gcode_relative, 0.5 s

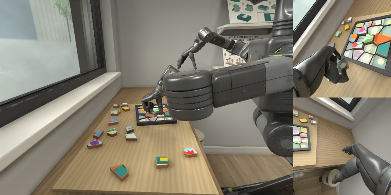R 393 -336 256, -1 0 -100, 97 -26 -1, 96, tips 15 -12 123, 21 106 124, 4 106 125, -13 107 122, -28 104 102. L 487 94 84, 0 0 -100, -97 24 0, 22, tips 17 -21 107, 17 -71 108, 6 -45 62, -10 -42 56, -22 -42 51. Base. Camera 254 754 395, 35 -88 -31, -93 -36 -3

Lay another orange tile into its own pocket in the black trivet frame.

T1 G91 G1 X0.3 Y-1.2 Z-0.5
T2 G91 G1 X-44.9 Y-79.3 Z-22.4 A0.0 B0.0 C29.7 S6.4
